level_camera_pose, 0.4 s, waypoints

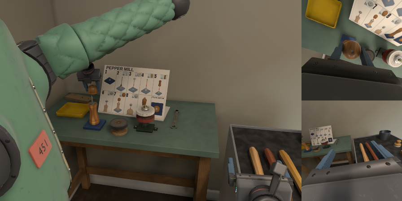R 272 432 520, 22 7 97, 97 -8 -21, 110. L -309 496 1210, 2 93 37, 100 0 -5, 51. Base. Camera 721, 0 42 91, 100 1 0
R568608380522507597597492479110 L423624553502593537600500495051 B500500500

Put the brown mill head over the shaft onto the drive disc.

L420624553501593537600500498043
